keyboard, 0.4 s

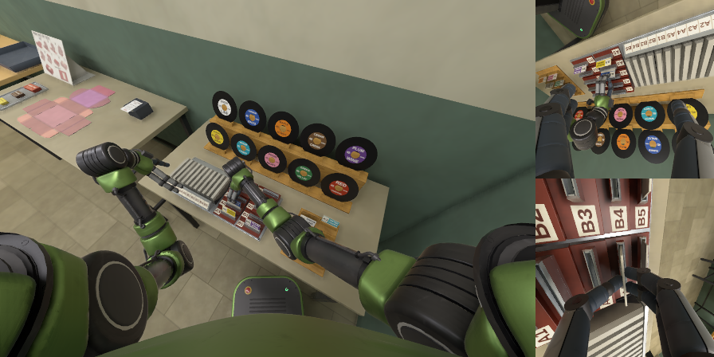R -165 797 408, -29 90 -34, -41 -43 -80, 0, tips 0 -9 145, 12 7 147, -12 7 146. L -369 563 390, 42 89 17, -58 12 81, 126, tips 0 75 145, 12 -74 147, -12 -74 147. Base. Camera 878, 0 83 56, 100 0 0

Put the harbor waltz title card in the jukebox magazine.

R> a2 f7 s3
